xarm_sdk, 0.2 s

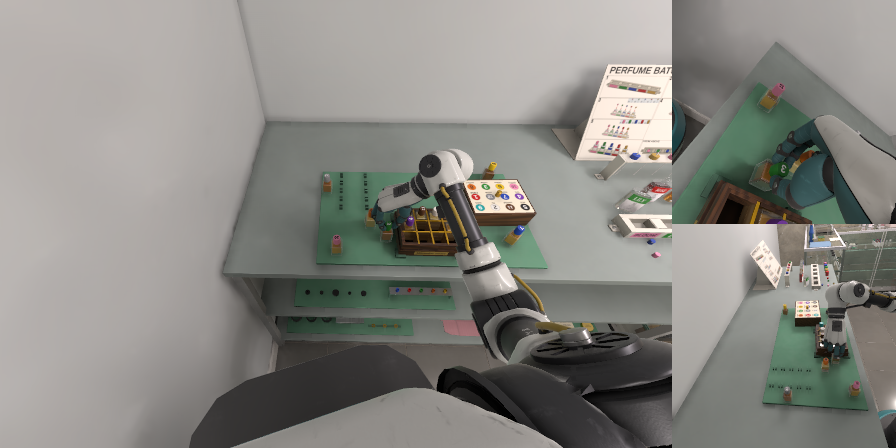R 452 -282 75, 0 0 -100, 37 93 0, 12, tips 15 32 124, 24 59 126, 6 60 125, -10 40 64, -21 40 57. Base. Camera 63 -25 673, 58 -16 -80, -28 -96 0
arm.set_servo_cartesian([451.6, -281.9, 75.0, -179.7, -0.1, 158.6])
arm.set_gripper_position(108)
arm.move_thumb(14.9, 32.0, 124.1)
arm.move_index(23.9, 58.7, 125.8)
arm.move_middle(6.4, 59.7, 125.0)
arm.move_ring(-9.9, 40.0, 64.2)
arm.move_little(-21.1, 39.5, 57.3)
base.move(0.0, 0.0, 0.0)

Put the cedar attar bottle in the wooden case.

arm.set_servo_cartesian([451.6, -281.8, 75.7, -179.8, -0.1, 158.6])
arm.set_gripper_position(0)
arm.move_thumb(15.7, 40.1, 121.7)
arm.move_index(22.9, 53.2, 124.6)
arm.move_middle(6.3, 56.3, 123.9)
arm.move_ring(-9.9, 40.0, 61.3)
arm.move_little(-20.2, 39.4, 55.0)
base.move(0.1, 0.1, 0.0)
